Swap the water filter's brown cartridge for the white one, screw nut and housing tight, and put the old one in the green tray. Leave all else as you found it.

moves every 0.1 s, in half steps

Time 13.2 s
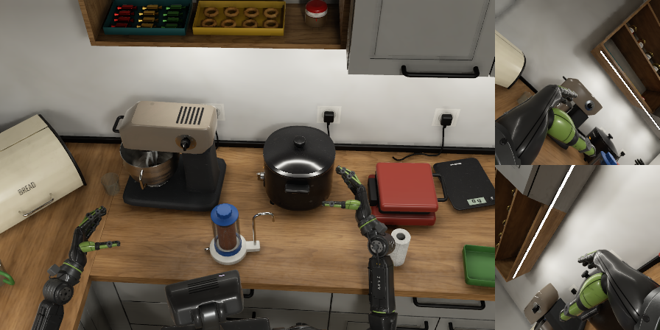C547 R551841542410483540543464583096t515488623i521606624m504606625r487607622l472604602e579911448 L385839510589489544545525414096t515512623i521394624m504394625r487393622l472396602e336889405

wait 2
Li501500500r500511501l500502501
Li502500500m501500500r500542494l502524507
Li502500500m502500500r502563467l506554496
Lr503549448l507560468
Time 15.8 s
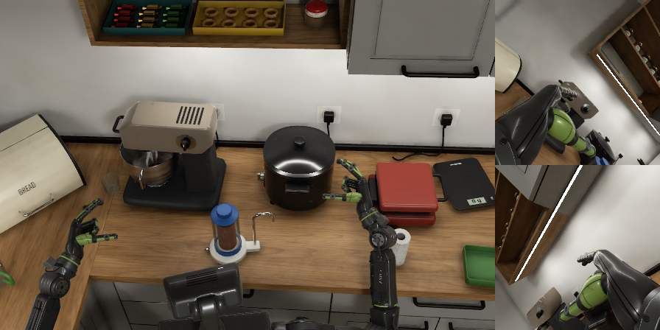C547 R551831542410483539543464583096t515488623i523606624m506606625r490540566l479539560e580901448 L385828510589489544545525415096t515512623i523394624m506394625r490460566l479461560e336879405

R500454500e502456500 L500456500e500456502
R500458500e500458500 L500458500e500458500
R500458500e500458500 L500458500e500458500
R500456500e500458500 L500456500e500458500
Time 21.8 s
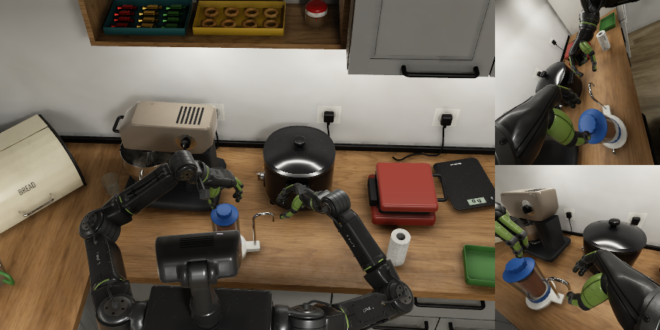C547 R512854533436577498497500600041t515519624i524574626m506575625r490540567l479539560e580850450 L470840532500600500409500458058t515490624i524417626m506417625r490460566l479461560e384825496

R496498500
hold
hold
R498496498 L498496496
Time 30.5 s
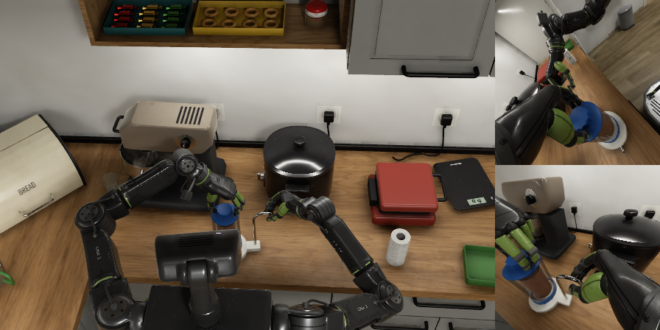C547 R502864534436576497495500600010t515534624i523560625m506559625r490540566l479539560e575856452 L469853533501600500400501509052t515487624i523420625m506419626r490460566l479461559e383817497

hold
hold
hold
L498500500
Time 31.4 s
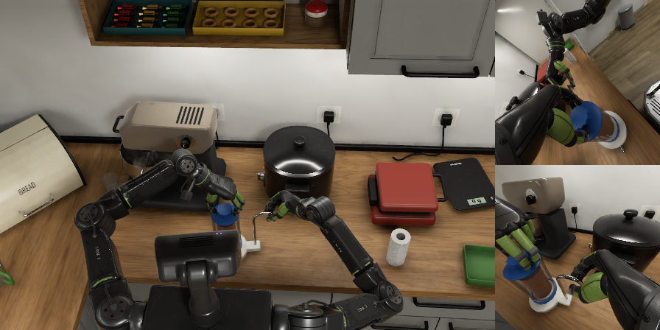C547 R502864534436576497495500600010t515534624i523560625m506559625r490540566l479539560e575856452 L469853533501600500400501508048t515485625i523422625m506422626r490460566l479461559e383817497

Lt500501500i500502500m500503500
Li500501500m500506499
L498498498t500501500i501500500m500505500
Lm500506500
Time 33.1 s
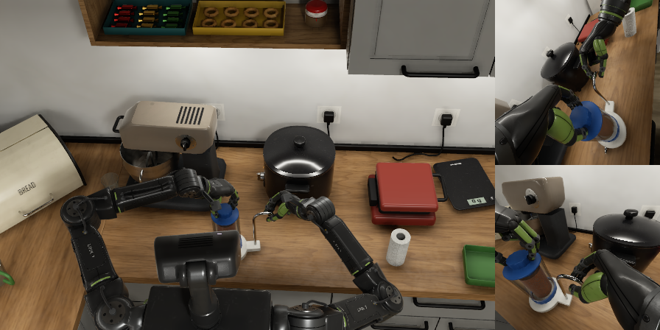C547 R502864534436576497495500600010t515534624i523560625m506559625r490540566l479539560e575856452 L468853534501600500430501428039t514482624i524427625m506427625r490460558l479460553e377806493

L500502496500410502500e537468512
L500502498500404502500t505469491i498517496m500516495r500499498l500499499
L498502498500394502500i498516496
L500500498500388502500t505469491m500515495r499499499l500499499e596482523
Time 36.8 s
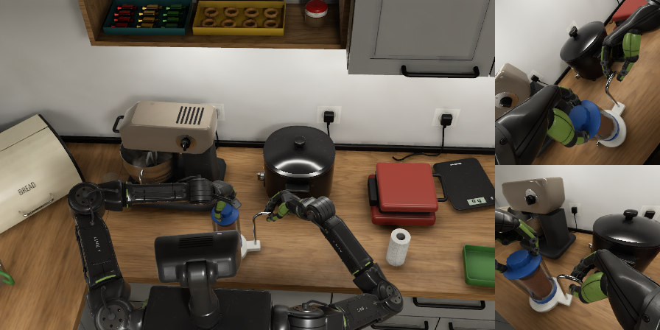C547 R502864534436576497495500600010t515534624i523560625m506559625r490540566l479539560e575856452 L469853533499600501451500413052t515487624i524420625m506419625r490460566l478461559e384792493

L498500500498586498500
L498500500498580498500
L498500498498578498500
L498498498500578500500
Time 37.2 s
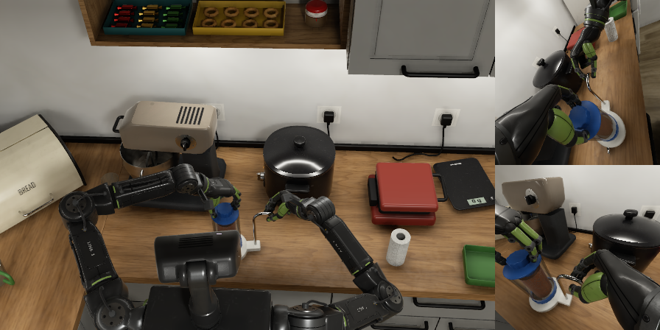C547 R502864534436576497495500600010t515534624i523560625m506559625r490540566l479539560e575856452 L469853533500600500411500455052t515487624i524420625m506419625r490460566l478461559e377800493

L500498498500582500500e516574518
L500498498500590500500
L498500498500574498500
L500498498500538498500
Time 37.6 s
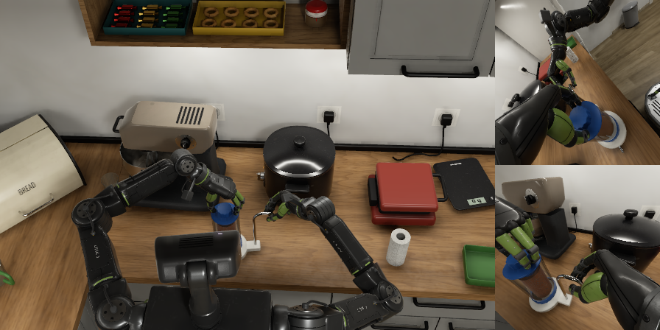C547 R502864534436576497495500600010t515534624i523560625m506559625r490540566l479539560e575856452 L469853534501600500400501508052t515487624i524420625m506420625r490460566l478461559e382813496

hold
hold
hold
hold
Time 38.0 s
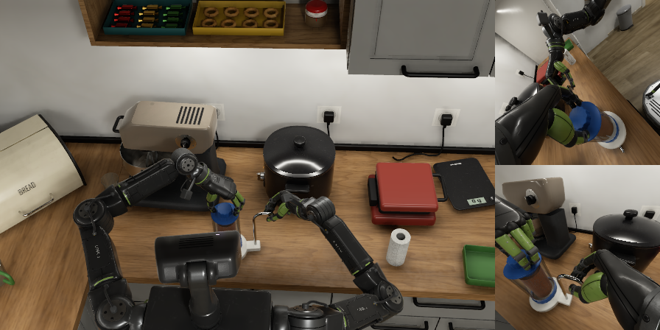C547 R502864534436576497495500600010t515534624i523560625m506559625r490540566l479539560e575856452 L469853533500600500400500509052t515487624i524420625m506420625r490460566l478461559e383813497

Lt500494500i500506500m500506500
Lt501497500i500502500m500502500
Lt501485498i500507499m500507498r500500499l501500499
Lt502473494i499512498m499513496r500500497l501500497
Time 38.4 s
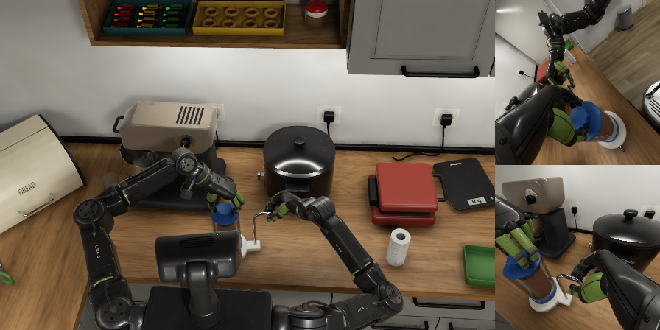C547 R502864534436576497495500600010t515534624i523560625m506559625r490540566l479539560e575856452 L469853534500600500400500509042t515482624i524426625m506424625r490460565l479461559e383813497

L498498498500494500500t503465490i499516497m499517495
L500498498502462500500m500514496r500500497l501500497
L500498498502428502500t504465489i498517496m500516496r500500497
L498500496500414502500l501499498
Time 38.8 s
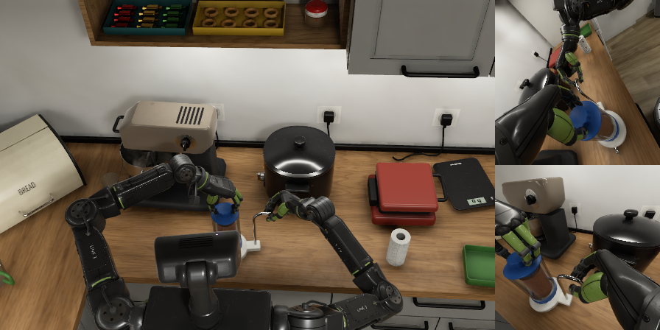C547 R502864534436576497495500600010t515534624i523560625m506559625r490540566l479539560e575856452 L468853534500600501403500474039t515481624i524426625m506426624r490460561l479461555e379810495

L498500498500414500500r500500497l500500498
L498500498500414500500i498518496l500500498e498470496
L498500498500412500500r500499497l500500498
L500500498498410500500
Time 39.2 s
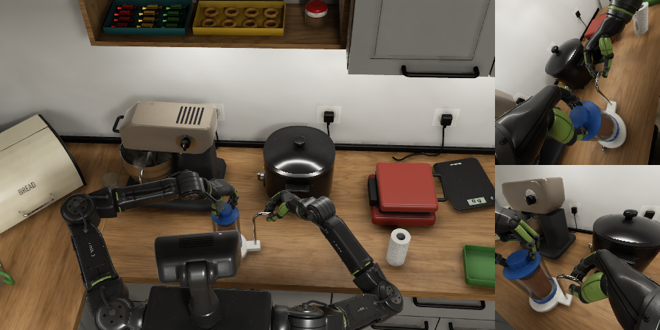C547 R502864534436576497495500600010t515534624i523560625m506559625r490540566l479539560e575856452 L469852534501600501437501422039t514480624i524427625m506426624r490460558l479461552e378803493

L498500498498406502500
L498500498500400502500i497517496r500499499l500499499
L498500498500398502500
L498500498500398500500e591484519
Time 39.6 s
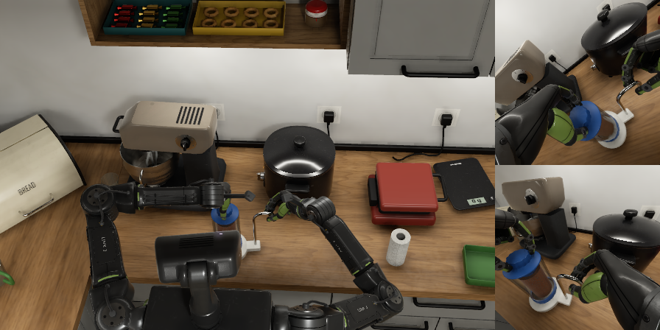C547 R503864534436576497495500600010t515534624i523560625m506559625r490540566l479539560e575856452 L469852534500600501505501400039t515480624i524427625m506426624r490459557l479460551e391799497

L498498500498398500500t504466489r499499499l500499499
L498498498498398502500e598490510
L496500498498398502500e599474500
L496500498500398500500e598456487
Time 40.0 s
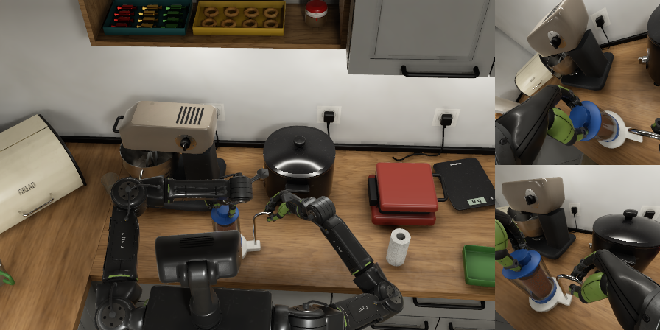C547 R503864534436576497495500600010t515534624i523560625m506559625r490540566l479539560e575856452 L469852534500600500572500430039t515481624i524427625m506426624r490458556l478459551e410795499

L496498498500398500500e590474487
L498498498500398500500
L496498498500400500500e571526495
L496498498500410500500t504467490i498516496m500515496r500499500e564510486
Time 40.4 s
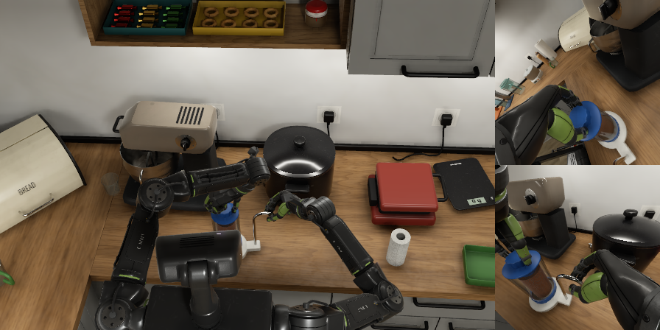C547 R503864534436576497495500600010t515534624i523560625m506559625r490540566l479539560e575856452 L469852534500600500600500498039t515481624i523427625m506426625r490458556l478459551e427794497

L498496498502446498500
L498496498502482498500
hold
Lt504468490m500514496
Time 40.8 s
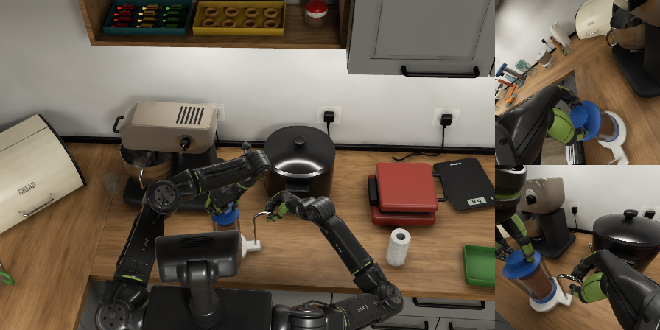C547 R502864534436576497495500600010t515534624i523560625m506559625r490540566l479539560e575856452 L469852534500600500599500514039t515480624i524426625m506426625r490457556l478459551e432794495

Lt503477494i499511497m500510497
Lt501493499i500503499m500503499
Lt500501500i500499500m500499500
Lt500503500i500497500m500497500
Lt500506500i499495500m500495500
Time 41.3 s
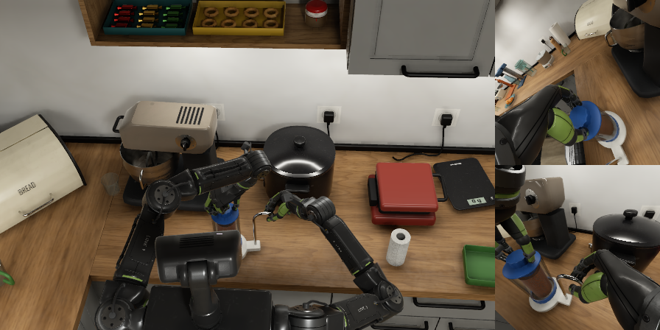C547 R503864534436576497495500600010t515534624i523560625m506559625r490540566l479539560e575856452 L469852534500600500599500513045t515483624i524423625m506423625r490457556l478459551e432794495

Lt500507500i499493500m500493500r500500503l501502502
Lt500504500i500497500m500496500r500501504l500502505
Lt500501500m500500501r500502507l500501504
L496500496500508500500t500499500m500502500l500500503
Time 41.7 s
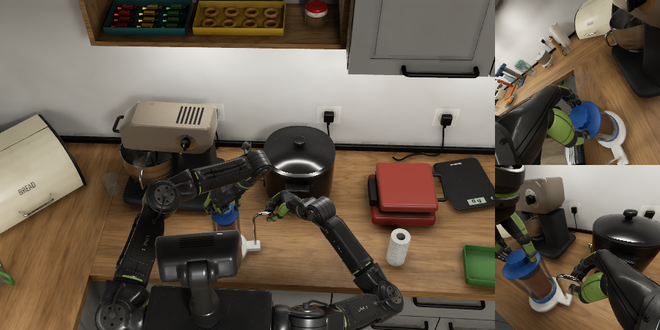C547 R503864534436576497495500600010t515534624i523560625m506559625r490540566l479539560e575856452 L469852534500600500599500513054t515488624i524419625m506419625r490459562l478461555e432794495

L496500496500544500500r500500503l500499503e473506509
L496498498500582500500r500500502e446506515
L496498498500598500500r500500502l500500502e441474504
L496498498500600500500
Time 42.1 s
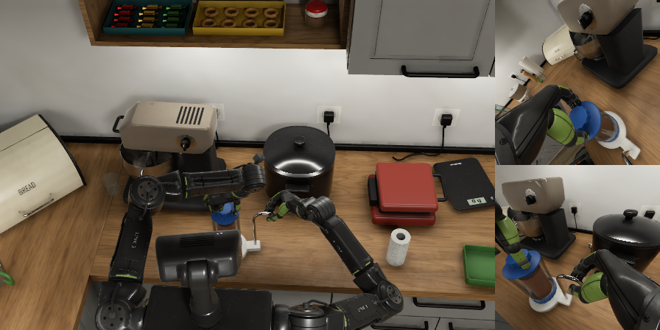C547 R502864534436576497495500600010t515534624i523560625m506559625r490540566l479539560e575856452 L469852534500600500590500455053t515487624i524419625m506420625r490459565l478460558e422792497

L498498496500600500500r500501501l501500501e432464493
L498500496498600500500l501500501
L498498496498600500500
L498498498500600498500l500501501
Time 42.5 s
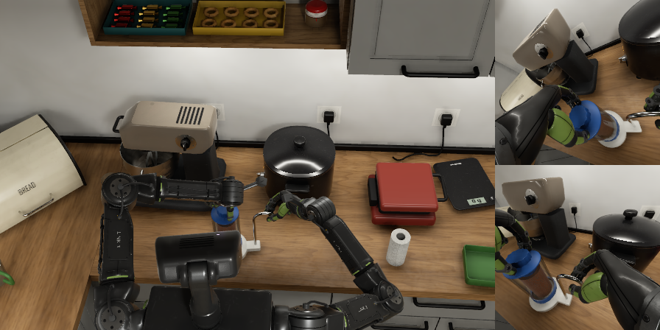C547 R503864534436576497495500600010t515534624i523560625m506559625r490540566l479539560e575856452 L469852533500600500535500406053t515487624i524419625m506420625r490460566l479460559e406787496

L496498498500600498500
L496498498498600500500
L498498498498600500500e415524486
L498500498500598498500
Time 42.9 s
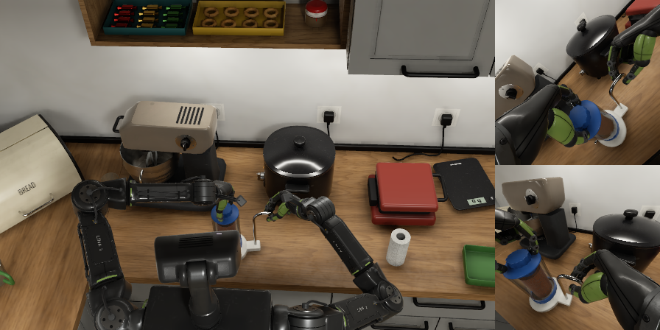C547 R502864534436576497495500600010t515534624i523560625m506559625r490540566l479539560e575856452 L469852533499600500462500408053t515487624i524419625m506420625r490460566l478461560e387791494

L498500498500590498500
L498498500498584498500
L498498500498580498500
L498498500500578498500
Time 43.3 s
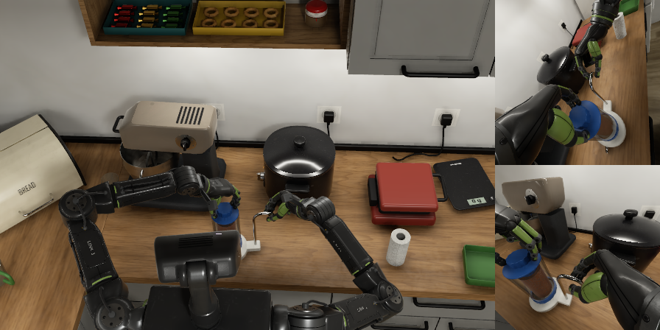C547 R502864534436576497495500600010t515534624i523560625m506559625r490540566l479539560e575856452 L469852533500600500415500447053t515487624i524419625m506420625r490460566l478461560e377798492

L500498498500578500500e505568515
L500498498500586500500e526580523
L498500498498590500500
L498498498500562498500
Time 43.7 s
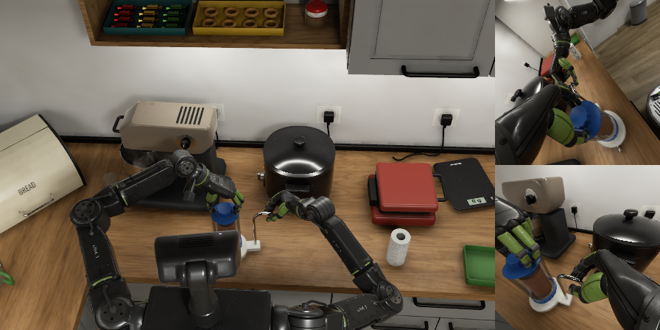C547 R502864534436577497495500600010t515534624i523560625m506559625r490540566l479539560e575856452 L469852534500600500400500505053t515487624i524419625m506420625r490460566l478461560e381812496

hold
hold
L498498496500500500500
hold
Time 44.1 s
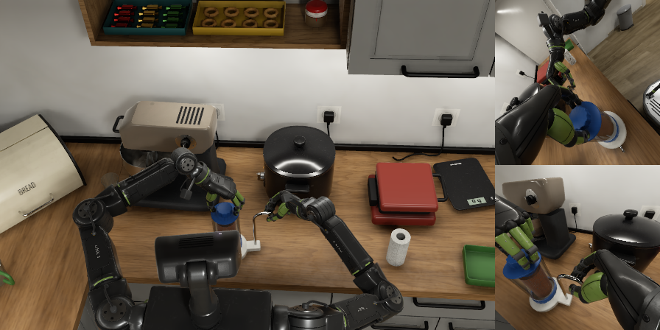C547 R502864534436576497495500600010t515534624i523560625m506559625r490540566l479539560e575856452 L469852533500600500400500509053t515487624i524419625m506420625r490460566l478461560e383813496

Lt500495500i500505500m500504500
Li500506500m500505500
Lt501491499i500504500r500500499l501500499
L498498498t502480496i499508499m500508498r500500497l501500498
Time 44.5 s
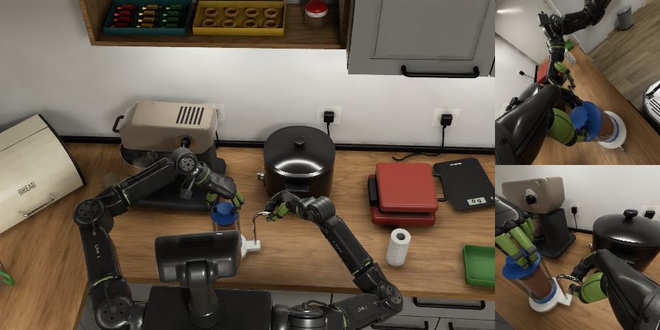C547 R502864534436576497495500600010t515534624i523560625m506559625r490540566l479539560e575856452 L469852533500600500400500509044t515483624i524425625m506423625r490460565l479461559e383813497

Lt503468491i499513497m500514496l501500497
Lt503466490i499514497m499515496r500500497
L500498498500496500500t503465489i498517496m499517495r500500497l501500497
L500498498500466502500r500500497
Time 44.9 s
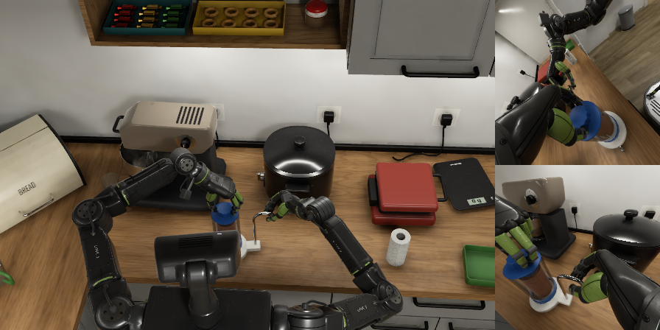C547 R502864534436577497495500600010t515534624i523560625m506559625r490540566l479539560e575856452 L468852534501600500400501505039t515481624i524427625m506426624r490460561l479461555e383813496

L500498498500430502500t504465489r500500497l500499498
L498500498502414502500r500499497l500500498
L498500498502414500500
L498500498500416500500r500499498l500499498
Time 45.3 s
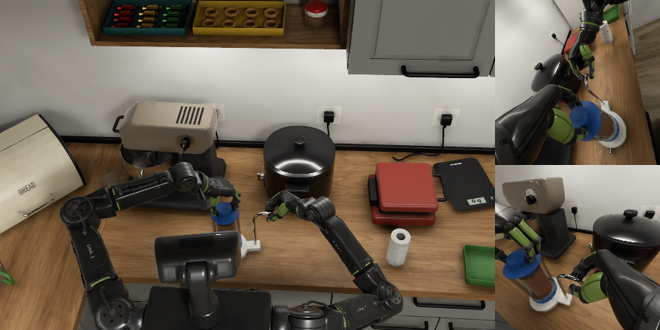C547 R502864534436576497495500600010t515534624i523560625m506559625r490540566l479539560e575856452 L469852533500600501415501448039t515481624i523426625m506426624r490460558l479461553e377806493

L498500498498416500500e512482503
L498500498498416500500
L498500498500410500500r500499499l500499499
L498500498500402502500
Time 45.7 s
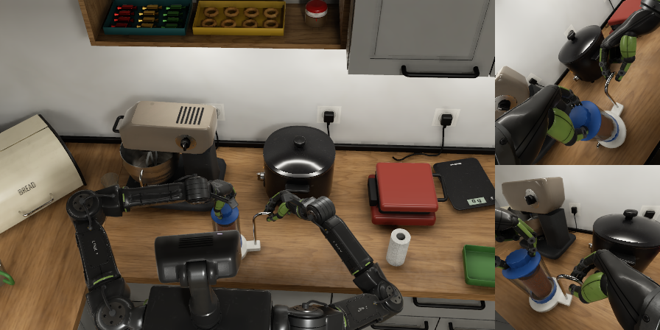C547 R502864534436576497495500600010t515534624i523560625m506559625r490540566l479539560e575856452 L469852533500600501463501407039t515480624i524426625m506426624r490459557l478459551e381802495

L498498498500398502500
L498498498500398500500m500516496r499499499e589476519
L498498498500400500500
L498498498500400500500e593490511
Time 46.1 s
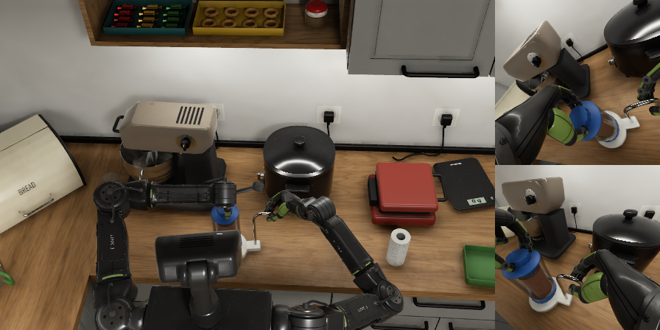C547 R503864534436576497495500600010t515534624i523560625m506559625r490540566l479539560e575856452 L469852534500600501536500407039t515481624i524426625m506426625r490458556l478459551e399798499

L496498498500400500500e594476501
L496498498500400500500e597458489
L496498498500400500500e596460483
L498496498500400500500e581508494
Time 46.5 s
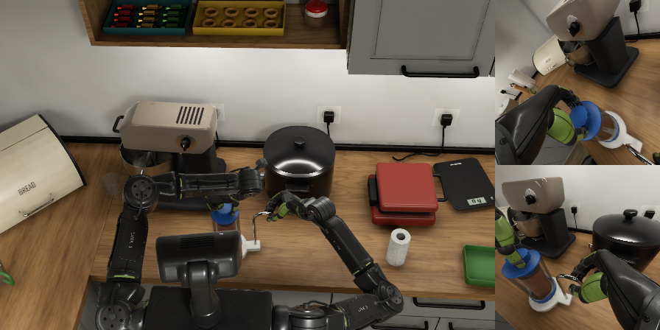C547 R503864534436576497495500600010t515534624i523560625m506559625r490540566l479539560e575856452 L469852533500600500590500456039t515481624i524426625m506426625r490458556l478459551e419790497

L498498498500400500500e568534499
L496498498500406498500e567516492
L498496498502438500500
L498496498502476500500t502466489r500499500
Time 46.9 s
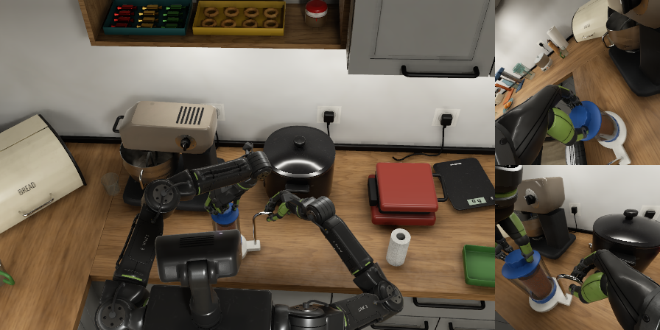C547 R503864534436576497495500600010t515534624i523560625m506559625r490540566l479539560e575856452 L469852533499600500599501511039t515480624i524426625m506426625r490458556l478459551e431794496

Le506498497
hold
hold
L498486498
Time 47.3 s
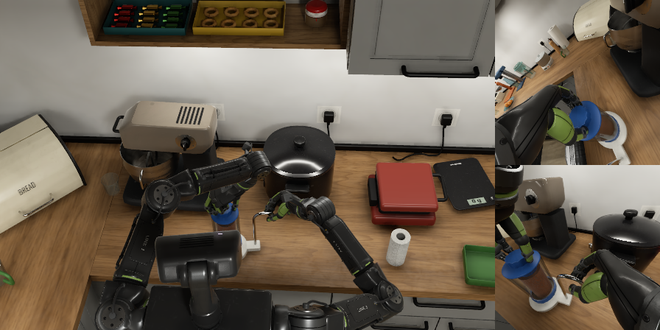C547 R502864534436576497495500600010t515534624i523560625m506559625r490540566l479539560e575856452 L469852533500600500599500511039t515480624i524426625m506426625r490457556l478459551e431794495

L498474498e507482493
L498462498e509470487
L496454498500502500500e510468485
L496440498500512500500e504462482
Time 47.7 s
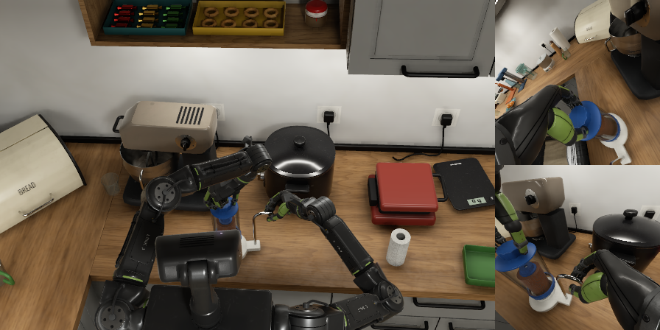C547 R503864534436576497495500600010t515534624i523560625m506559625r490540566l479539560e575856452 L469844534500600500600500509039t515480624i524426625m506426625r490457556l478459551e432788493

L496426496500524500500e498454480
L496412496500530500500e496446476
L496404498500532500500e497444470
L496398498500532498500e497440466
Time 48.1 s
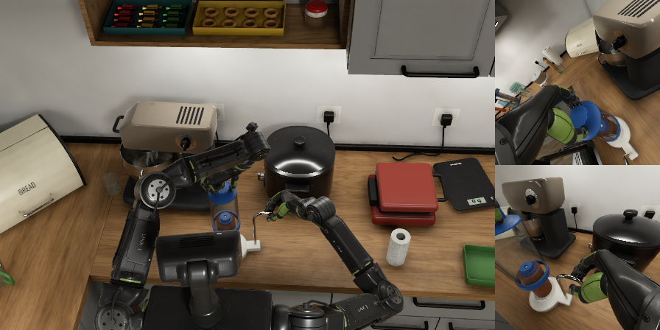C547 R503864534436576497495500600010t515534624i523560625m506559625r490540566l479539560e575856452 L469825533500600500599500487039t515480624i524426625m506426625r490457556l478459551e431776488

L494398499500530498500e497448468
L477404508500532500500e480462480
L456420520500536500500
L433456532500534500500
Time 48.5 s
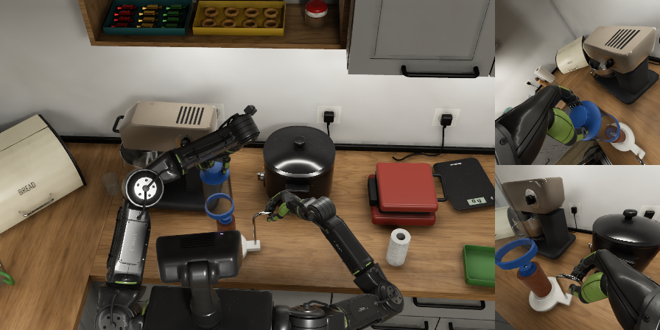C547 R503864534436576497495500600010t515534624i523560626m506559625r490540566l479539560e575856452 L463807537500600500593500462039t515480624i524426625m506426625r490457556l478459551e425766483

L418494538500532500500
L424532535500532500500
L439556526500534500500
L454576520500534500500e428522513
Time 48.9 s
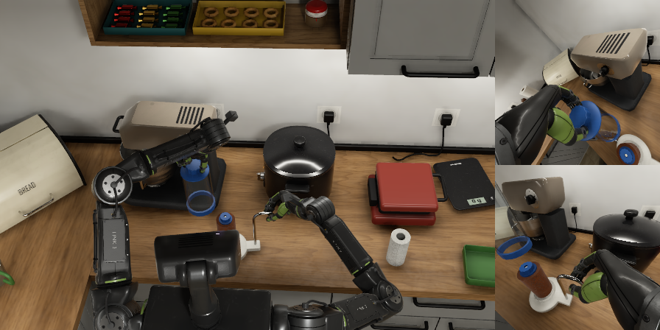C547 R502864534436576497495500600010t515534624i523560626m506559625r490540566l479539560e575856452 L448816544500600500581500441039t515480624i524426625m506426625r490457556l478459551e407767485

L460584516502534500500e435526512
L462590514500532500500e436542518
L462592514500530498500
L464590515500530498500
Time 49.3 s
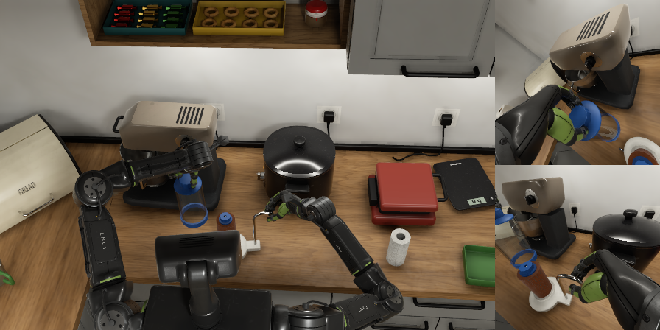C547 R503864534436576497495500600010t515534624i523560626m506559625r490540566l479539560e575856452 L441836548500600500564500423039t515480624i524426625m506426625r490457556l478459551e393775488

L466586515500528500500
L471578511500524500500
L477568506500518500500e475534508
L488554503502510498500e487524507
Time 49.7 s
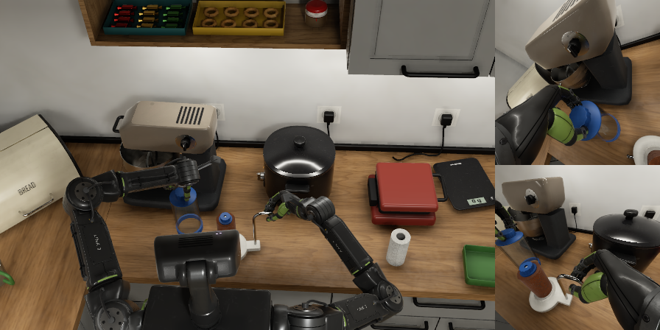C547 R502864534436576497495500600010t515534624i523560626m506559625r490540566l479539560e575856452 L435853551500600500551500414039t515480624i524426625m506426625r490457556l478459551e384783490

L496542500e499520508
L498532498500500500500e503518508
L498524498e505514509
L500512498
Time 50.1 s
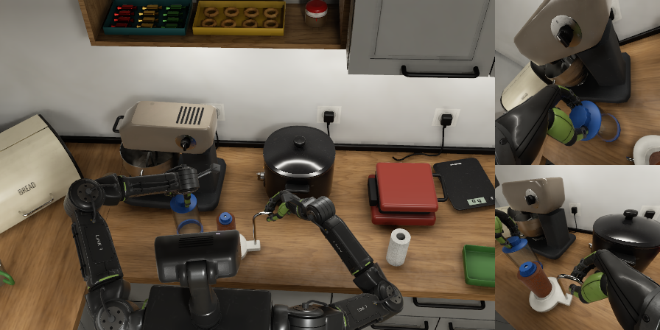C547 R502864534436576497495500600010t515534624i523560626m506559625r490540566l479539560e575856452 L435860551500600500551500414039t515480624i524426625m506426625r490457556l478459551e384787491

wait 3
L496500498t501474493i499513497m500512496
Lt500491498i500504499m500504499
Lt500501500i500499500m500499500
L498498498t500503500i500497500m500497500
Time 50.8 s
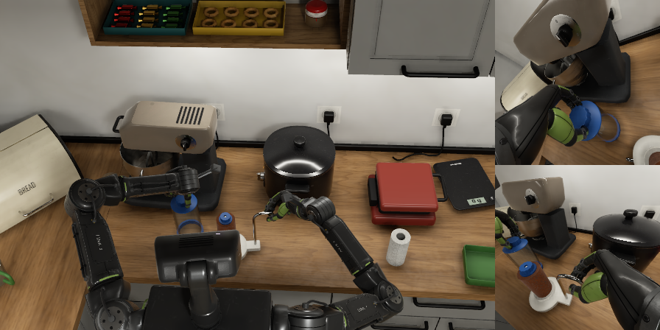C547 R502864534436576497495500600010t515534624i523560626m506559625r490540566l479539560e575856452 L435860551500600500551500414042t515482624i524425625m506425625r490457556l478459551e384787492

Lt500504500i499495500m500495500
Lt500505500i500494500m500494500r500502503l500500503
Lt500503500i500497500m500498500r500503504l500501503
Lt500501500i500500501r500502506l501502506
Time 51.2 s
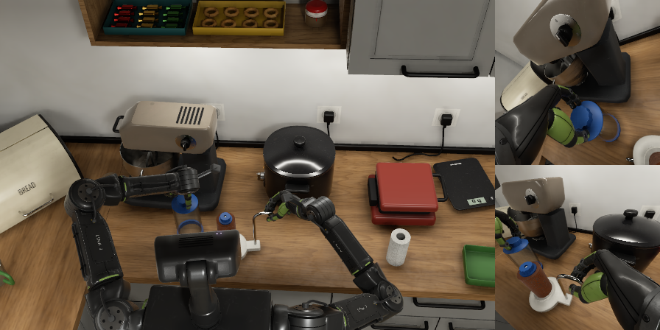C547 R502864534436576497495500600010t515534624i523560626m506559625r490540566l479539560e575856452 L435860551500600500551500414053t515487624i524420625m506419625r490459559l478459553e384787492

Lt500499500i500501500
Ll500500503
L498492498t500499500r500500502l500500502
L498472498r500500502
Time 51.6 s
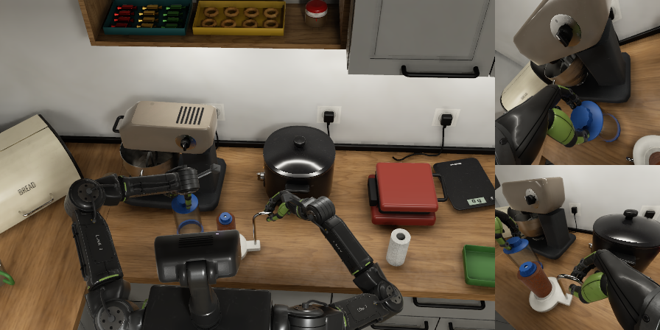C547 R502864534436576497495500600010t515534624i523560626m506559625r490540566l479539560e575856452 L435859551500600500551500414051t515486624i524421625m506420625r490460563l478460558e384787492

L502448496500504500500r500500502
L517436488500522500500r500500502l501500501
L534438477500542500500e486474481
L553450467500566500500e482482482
